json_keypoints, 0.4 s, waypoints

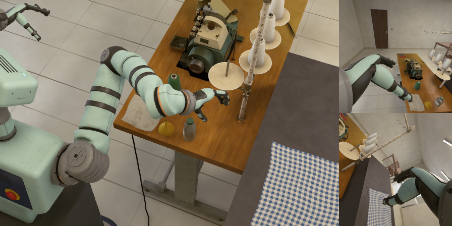R 325 -506 493, 14 -39 -91, 84 -45 32, 57, tips 13 8 106, 18 75 106, 3 79 105. L 375 57 558, 25 -70 -67, -96 -29 -5, 81, tips 13 10 103, 18 -89 104, 3 -89 105. Camera -363 -681 1530, 51 23 -83, 39 -92 -1
{"right": {"points": [308.2, -459.6, 602.8, 292.5, -488.8, 481.2, 356.6, -523.2, 505.4], "thumb": [12.9, 7.5, 105.7], "index": [17.7, 74.6, 106.2], "middle": [3.5, 79.0, 105.3]}, "left": {"points": [345.7, 140.7, 638.4, 327.1, 42.2, 555.5, 423.3, 71.1, 560.6], "thumb": [12.7, 10.3, 103.3], "index": [17.8, -89.0, 104.3], "middle": [3.4, -89.5, 105.3]}}

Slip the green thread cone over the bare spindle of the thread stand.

{"right": {"points": [401.1, -384.7, 505.7, 348.8, -482.0, 440.8, 438.5, -486.4, 437.2], "thumb": [12.7, -2.4, 104.7], "index": [17.7, 80.5, 105.4], "middle": [3.5, 80.6, 105.2]}, "left": {"points": [344.6, 139.9, 638.6, 326.0, 41.3, 555.7, 422.3, 70.2, 561.0]}}
